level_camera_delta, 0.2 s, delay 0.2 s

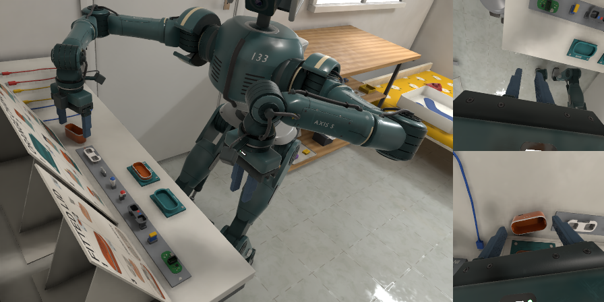R -336 607 855, 1 100 0, 86 -1 -52, 88. L 116 483 536, 0 100 0, -64 0 77, 26. Base. Camera 1429, 10 58 81, 98 -17 0

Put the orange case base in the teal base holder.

R501511500500500500500
